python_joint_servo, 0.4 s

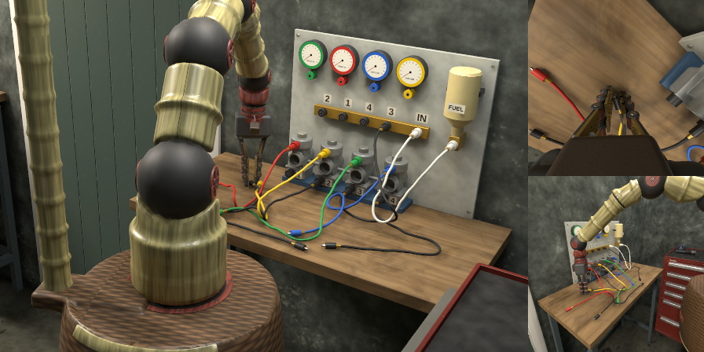R joints -1 39 26 65 0 50 -16, 736 15 22, -1 0 -100, 29 -96 -1, 14. Torso joints 241. Base. Camera -915 -298 746, 91 15 -39, 18 -98 3
arm.servo_j([-0.019, 0.681, 0.460, 1.139, 0.004, 0.867, -0.276])
arm.gripper.move(0.014)
torso.move(0.241)
base.move(0.000, 0.000, 0.000)

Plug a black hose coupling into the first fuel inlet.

arm.servo_j([-0.018, 0.675, 0.457, 1.141, 0.004, 0.874, -0.271])
arm.gripper.move(0.000)
